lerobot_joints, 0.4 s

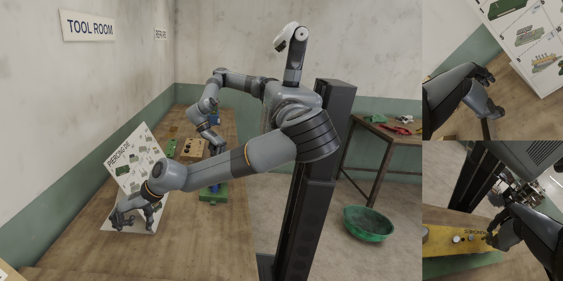R joints 83 56 -84 128 128 -62 -79, 310 -12 144, -5 5 -100, -88 46 7, 1, tips 16 34 123, 24 57 125, 6 45 63, -14 43 56. L joints 30 105 -62 120 47 -28 62, 520 420 113, 0 0 -100, -100 -4 0, 65, tips 17 -6 123, 27 -87 125, 6 -87 125, -13 -40 66. Torso joints 685. Base. Camera 272 976 633, 6 -92 -38, -99 -9 6
{"right_j1.pos": 83.2, "right_j2.pos": 55.9, "right_j3.pos": -84.4, "right_j4.pos": 127.6, "right_j5.pos": 127.8, "right_j6.pos": -62.2, "right_j7.pos": -79.2, "right_grip.pos": 1, "right_thumb_x.pos": 16.5, "right_thumb_y.pos": 33.5, "right_thumb_z.pos": 123.0, "right_index_x.pos": 24.4, "right_index_y.pos": 57.2, "right_index_z.pos": 124.7, "right_middle_x.pos": 5.6, "right_middle_y.pos": 44.5, "right_middle_z.pos": 63.1, "right_ring_x.pos": -13.6, "right_ring_y.pos": 42.8, "right_ring_z.pos": 56.1, "left_j1.pos": 30.4, "left_j2.pos": 104.7, "left_j3.pos": -62.2, "left_j4.pos": 120.1, "left_j5.pos": 46.9, "left_j6.pos": -27.7, "left_j7.pos": 61.9, "left_grip.pos": 68, "left_thumb_x.pos": 17.0, "left_thumb_y.pos": -5.8, "left_thumb_z.pos": 123.4, "left_index_x.pos": 27.3, "left_index_y.pos": -87.4, "left_index_z.pos": 124.8, "left_middle_x.pos": 5.6, "left_middle_y.pos": -87.3, "left_middle_z.pos": 124.8, "left_ring_x.pos": -13.1, "left_ring_y.pos": -40.2, "left_ring_z.pos": 66.4, "t1.pos": 685.3, "forward.pos": 0.0, "left.pos": 0.0, "turn_left.pos": 0.0}

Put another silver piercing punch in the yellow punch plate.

{"right_j1.pos": 82.2, "right_j2.pos": 55.2, "right_j3.pos": -85.5, "right_j4.pos": 127.1, "right_j5.pos": 126.3, "right_j6.pos": -61.4, "right_j7.pos": -79.7, "right_grip.pos": 0, "right_thumb_x.pos": 18.9, "right_thumb_y.pos": 42.8, "right_thumb_z.pos": 120.4, "right_index_x.pos": 23.4, "right_index_y.pos": 47.8, "right_index_z.pos": 121.3, "right_middle_x.pos": 5.6, "right_middle_y.pos": 44.6, "right_middle_z.pos": 63.1, "right_ring_x.pos": -13.5, "right_ring_y.pos": 42.8, "right_ring_z.pos": 56.0, "left_j1.pos": 30.3, "left_j2.pos": 104.6, "left_j3.pos": -62.3, "left_j4.pos": 120.0, "left_j5.pos": 46.6, "left_j6.pos": -27.7, "left_j7.pos": 62.1, "left_grip.pos": 68, "left_thumb_x.pos": 16.9, "left_thumb_y.pos": -5.9, "left_thumb_z.pos": 123.5, "left_index_x.pos": 27.4, "left_index_y.pos": -87.2, "left_index_z.pos": 124.8, "left_middle_x.pos": 5.6, "left_middle_y.pos": -88.1, "left_middle_z.pos": 124.1, "left_ring_x.pos": -13.3, "left_ring_y.pos": -40.2, "left_ring_z.pos": 66.5, "t1.pos": 686.6, "forward.pos": 0.0, "left.pos": 0.0, "turn_left.pos": 0.0}
